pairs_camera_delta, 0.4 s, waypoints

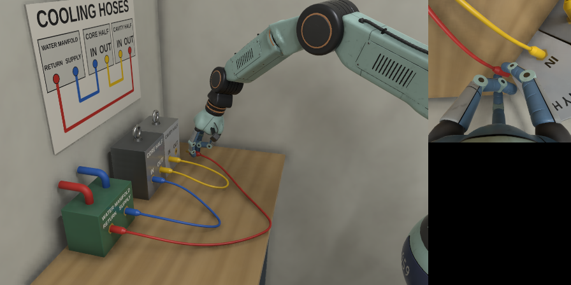R -53 26 1161, -35 80 49, -88 -46 11, 17, tips 0 23 116, 14 4 150, -12 3 149. Base. Camera 565, 0 -91 -41

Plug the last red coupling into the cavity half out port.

position x=-11 y=+3 z=+2 rotation rx=+0.0 ry=-4.8 rz=-1.8 grip=-15 thumb thumb_x=+0 thumb_y=+0 thumb_z=+0 index index_x=-14 index_y=-3 index_z=-6 middle middle_x=+13 middle_y=-1 middle_z=-5 | base forward=+1 left=-1 turn_left=+0.0
